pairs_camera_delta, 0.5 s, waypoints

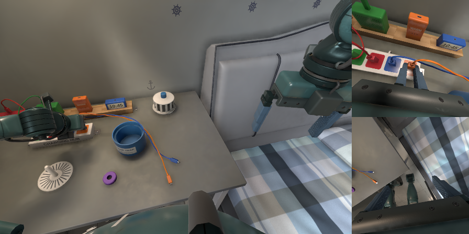R 237 23 340, 0 72 69, 99 9 -10, 110. L -362 34 584, -14 10 98, 97 -17 16, 17. Base. Camera 1249, 0 -72 -69

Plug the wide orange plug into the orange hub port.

R: position x=+0 y=+0 z=+0 | L: position x=-1 y=+20 z=+8 rotation rx=-2.3 ry=-0.4 rz=-1.0 grip=-16 | base forward=+0 left=+0 turn_left=+0.0
